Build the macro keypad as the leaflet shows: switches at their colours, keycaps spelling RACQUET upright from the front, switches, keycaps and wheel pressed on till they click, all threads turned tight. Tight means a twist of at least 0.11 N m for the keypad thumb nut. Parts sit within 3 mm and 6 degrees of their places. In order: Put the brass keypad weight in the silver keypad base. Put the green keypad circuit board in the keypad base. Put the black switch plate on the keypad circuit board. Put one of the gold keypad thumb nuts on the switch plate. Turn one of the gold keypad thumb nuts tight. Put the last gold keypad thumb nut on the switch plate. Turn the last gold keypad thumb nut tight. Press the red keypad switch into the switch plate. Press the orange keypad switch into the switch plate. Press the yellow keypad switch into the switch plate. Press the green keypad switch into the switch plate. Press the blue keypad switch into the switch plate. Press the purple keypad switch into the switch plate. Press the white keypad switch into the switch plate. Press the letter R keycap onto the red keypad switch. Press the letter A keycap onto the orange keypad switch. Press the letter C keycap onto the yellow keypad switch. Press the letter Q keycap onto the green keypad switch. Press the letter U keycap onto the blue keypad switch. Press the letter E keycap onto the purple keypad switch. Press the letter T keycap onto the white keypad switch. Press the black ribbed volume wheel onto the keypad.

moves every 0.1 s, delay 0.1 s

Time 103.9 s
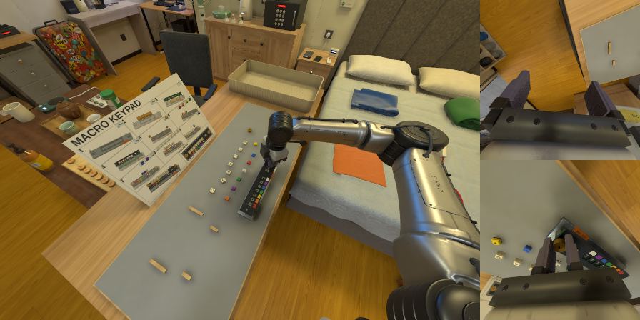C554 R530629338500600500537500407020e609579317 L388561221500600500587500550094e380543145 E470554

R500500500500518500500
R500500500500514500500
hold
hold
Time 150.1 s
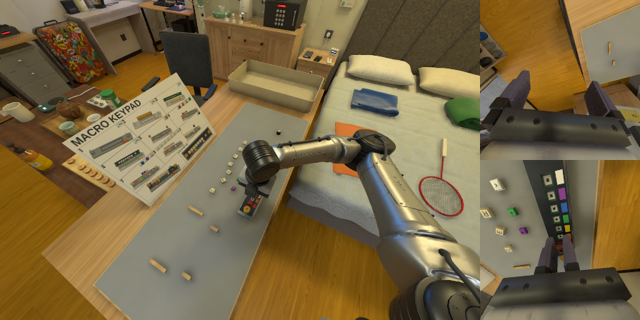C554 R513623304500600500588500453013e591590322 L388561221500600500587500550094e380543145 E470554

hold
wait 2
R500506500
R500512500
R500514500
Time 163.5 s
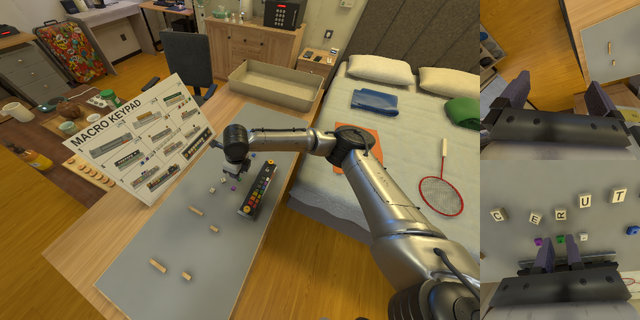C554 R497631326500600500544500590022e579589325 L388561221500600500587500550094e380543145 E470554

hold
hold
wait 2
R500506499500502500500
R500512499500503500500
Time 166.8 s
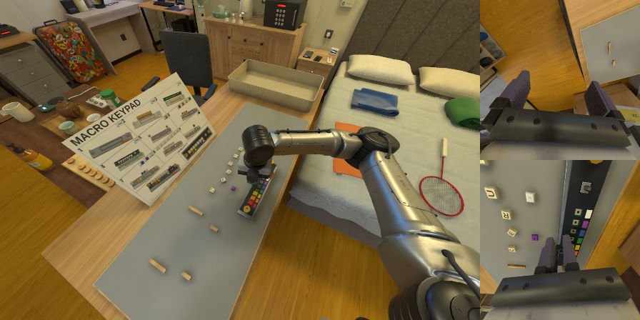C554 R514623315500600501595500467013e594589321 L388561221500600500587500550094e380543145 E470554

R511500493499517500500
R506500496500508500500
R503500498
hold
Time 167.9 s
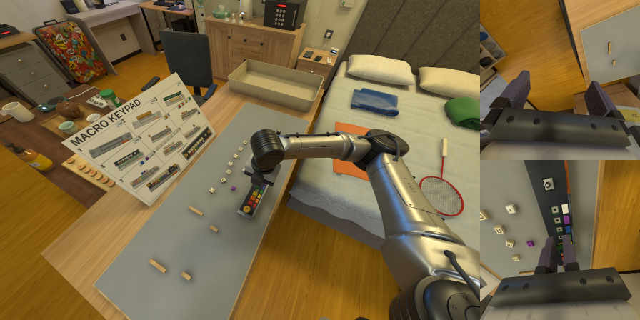C554 R517625313500600500588500453013e598590320 L388561221500600500587500550094e380543145 E470554

R500512500
R500510500
R500508500
R500505500
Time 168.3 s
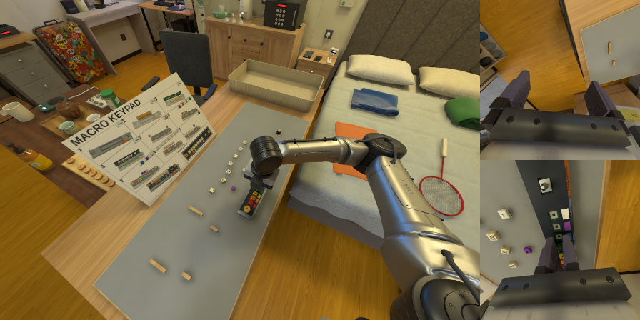C554 R517630313500600500588500453013e598592319 L388561221500600500587500550094e380543145 E470554

hold
hold
R500506500
R500509500
R500509500
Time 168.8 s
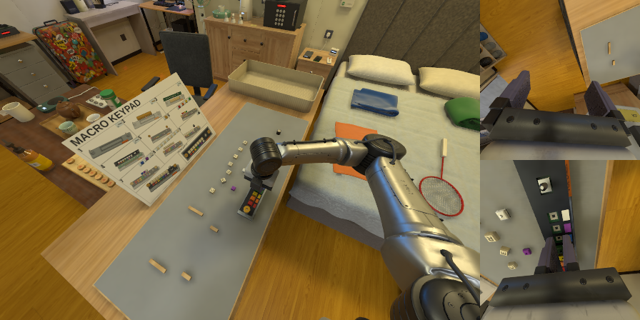C554 R517630312500600500588500453013e598593319 L388561221500600500587500550094e380543145 E470554

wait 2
R500504500e500499500
R500501500501500499510e500496501
R500500500501500500509
R500500500500500500500
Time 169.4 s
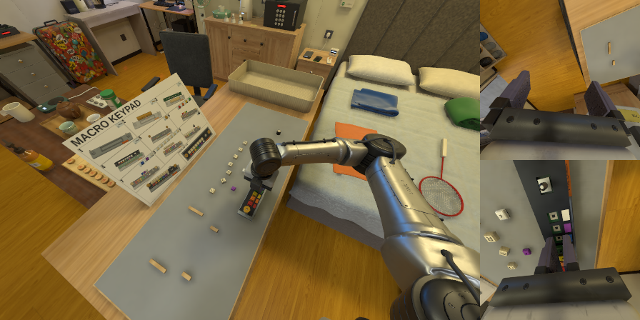C554 R517631313500600500588500453013e598592319 L388561221500600500587500550094e380543145 E470554

hold
hold
hold
hold
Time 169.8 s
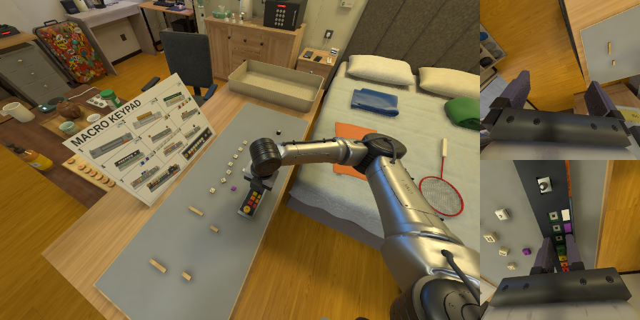C554 R517631313500600500588500453022e598592319 L388561221500600500587500550094e380543145 E470554

hold
R500489501
R500478504
R500478519500501500500
R500486534500502500500
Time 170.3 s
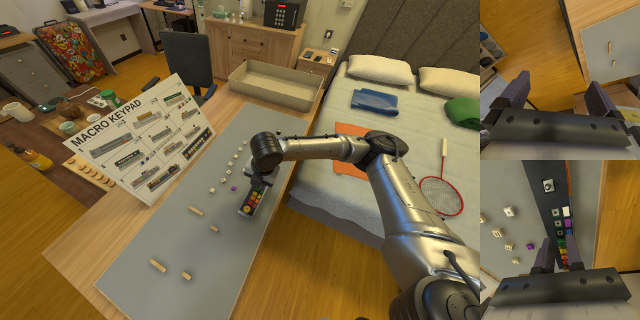C554 R517624316500600500588500452022e598589320 L388561221500600500587500550094e380543145 E470554

R500494543500502500500
R499500548500502500500
R499504550500502500500
R499505549500502500500
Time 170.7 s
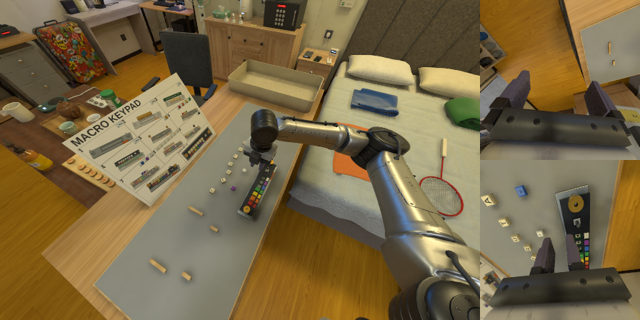C554 R517623336500600500586499450022e596587321 L388561221500600500587500550094e380543145 E470554

R499508547501502500500
R500513543501502500500
R500518531
R499520519e494504501
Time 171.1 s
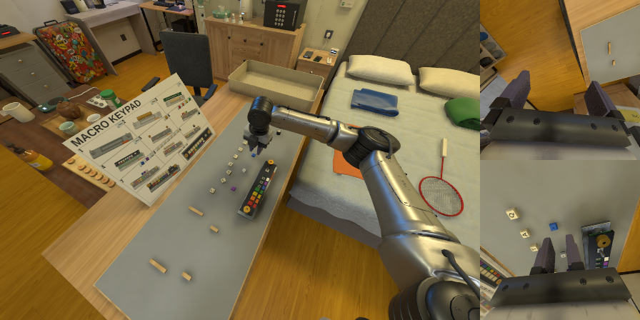C554 R517628354500600500585499447022e591589322 L388561221500600500587500550094e380543145 E470554

R499515508
R500506503
hold
hold
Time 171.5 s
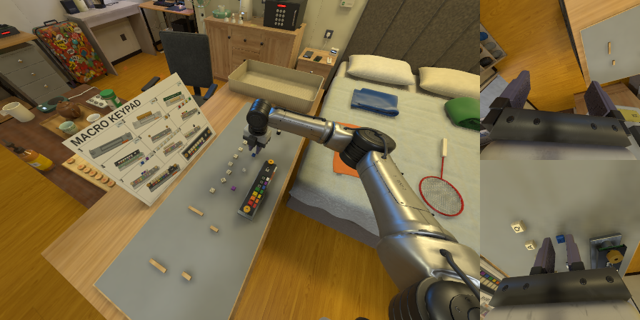C554 R517631357500600500585500447022e590589322 L388561221500600500587500550094e380543145 E470554

hold
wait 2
R499506500500498501500
R499512500500495501500
R500515500500496500500
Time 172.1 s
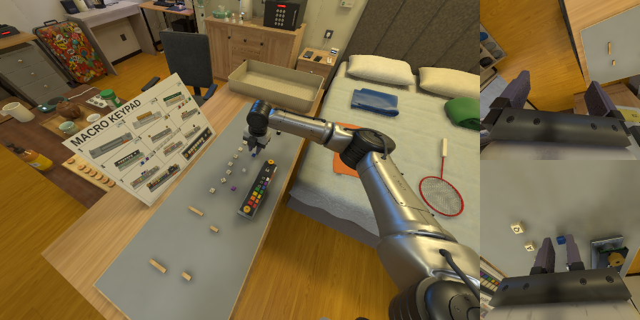C554 R516634357500600500587500450022e591590322 L388561221500600500587500550094e380543145 E470554

R500513500
R500509500500499500500
hold
R500501500
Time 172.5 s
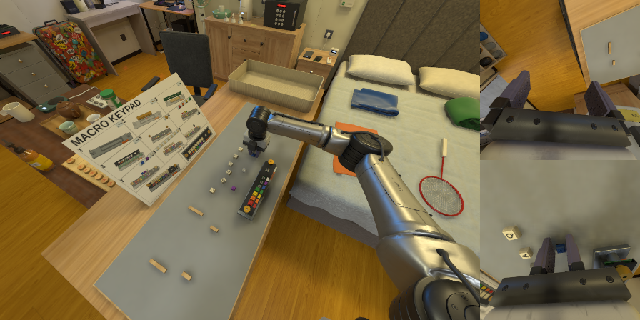C554 R517638357500600500588500452022e590592322 L388561221500600500587500550094e380543145 E470554

R500500500500500500478
hold
hold
hold
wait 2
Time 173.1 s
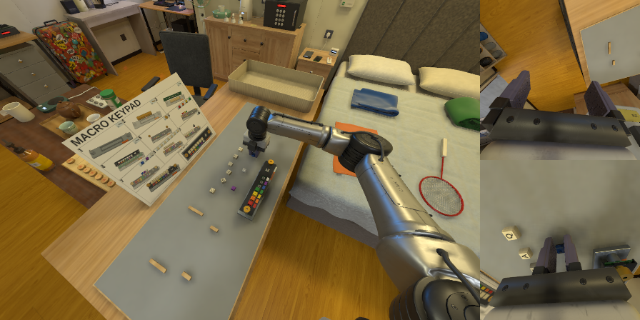C554 R516638357500600500588500452014e590592322 L388561221500600500587500550094e380543145 E470554

hold
hold
R500489500
R500478499
R500467495
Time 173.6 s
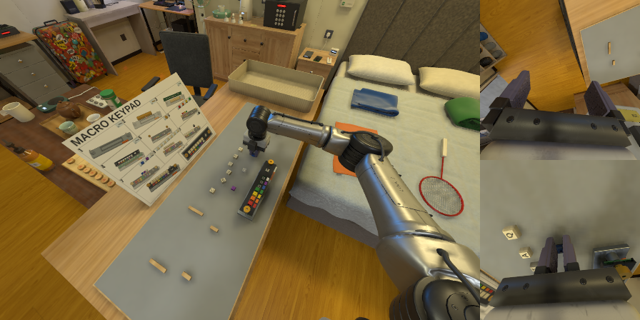C554 R516635357500600500588500452013e591590322 L388561221500600500587500550094e380543145 E470554

R501465488
R502475473e511488499
R503491458
R503499451
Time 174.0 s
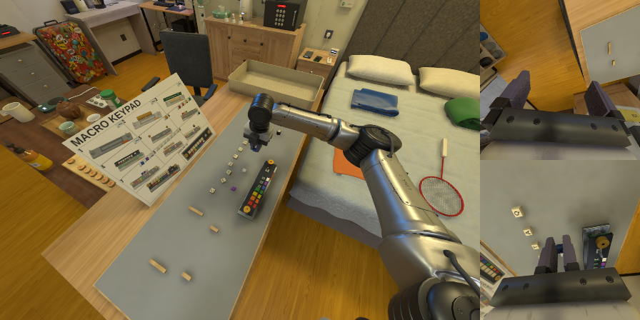C554 R517623348500600501588501452013e595586321 L388561221500600500587500550094e380543145 E470554

R503501451
R503501452
R503501455499499500500
R502501462
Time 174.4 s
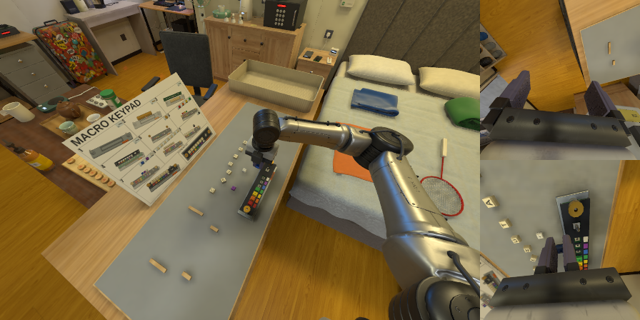C554 R519623327500600501588501452013e600588319 L388561221500600500587500550094e380543145 E470554

R502501472
R501501485
R500501494
hold
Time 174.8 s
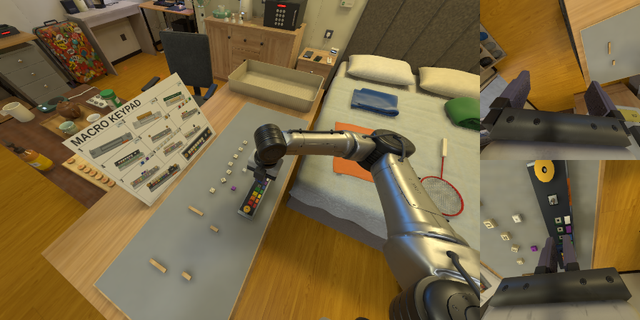C554 R519623317500600500588500453013e600588319 L388561221500600500587500550094e380543145 E470554

hold
R500500500
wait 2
R500506500
R500512500
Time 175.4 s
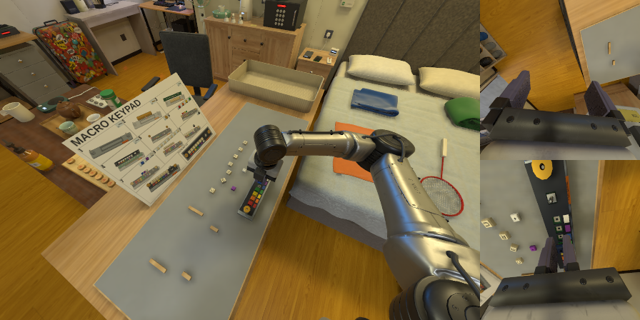C554 R519623317500600500588500453013e600589319 L388561221500600500587500550094e380543145 E470554

R500513500
R500512500
R500511500
R500508500
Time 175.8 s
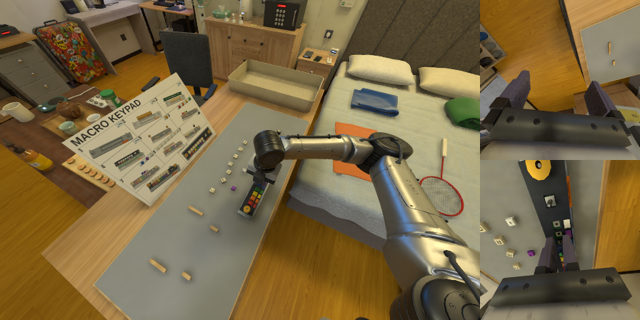C554 R519629316500600500588500453013e601591318 L388561221500600500587500550094e380543145 E470554

R500504500
R500502500
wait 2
R500506500
R500509500
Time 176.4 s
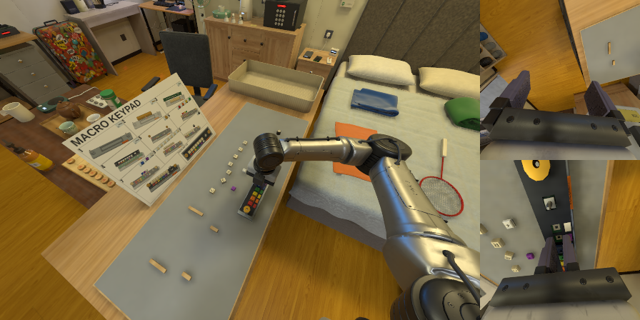C554 R519630316500600500588500453013e601592318 L388561221500600500587500550094e380543145 E470554

R500509500
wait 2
R500504500
R500501500500500499510
R500500500500500500509
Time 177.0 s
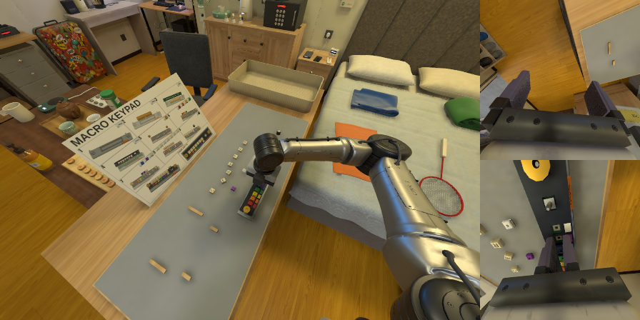C554 R519630317500600500588500453013e601592318 L388561221500600500587500550094e380543145 E470554

hold
hold
hold
hold
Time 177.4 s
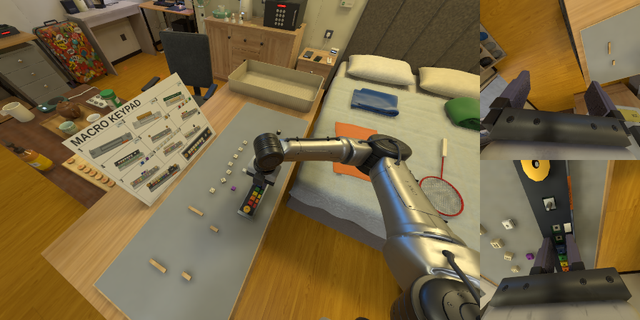C554 R519630317500600500588500453022e601592318 L388561221500600500587500550094e380543145 E470554

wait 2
R499488500e498490503
R496478500e494488505
R481480501e478494509
R464489501
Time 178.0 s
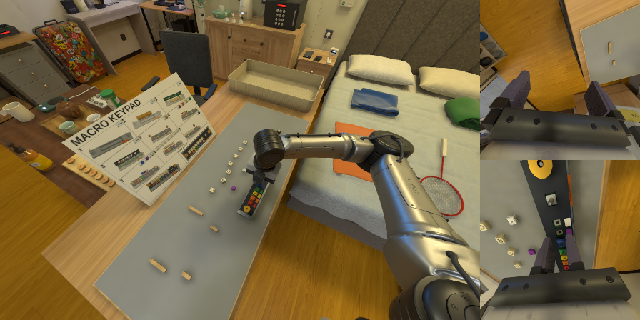C554 R518624317500600500588500453022e597589320 L388561221500600500587500550094e380543145 E470554

R454501501
R454512501
R467519501
R481521500
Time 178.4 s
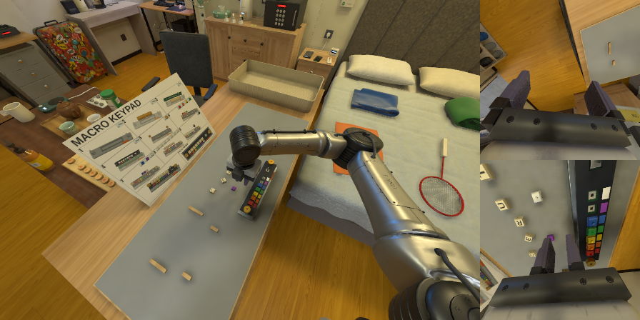C554 R499626317500600499588500453022e579592324 L388561221500600500587500550094e380543145 E470554

R492515500
R497506501
hold
R500500500
